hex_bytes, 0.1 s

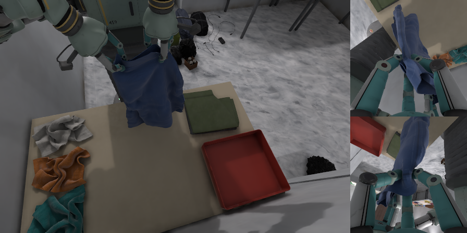R -144 397 371, 46 88 13, -27 0 96, 7, tips 0 -20 143, 10 -1 147, -5 -2 147. L -27 397 405, -4 100 -1, 27 0 -96, 2, tips 0 10 148, 7 -5 149, -7 -5 148. Base. Camera 897, 4 90 44, 100 -5 0

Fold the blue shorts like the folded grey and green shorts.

800800800800800800CFB800800800800800800800800800800800800800800800BAF800800800800800800800800800800970802
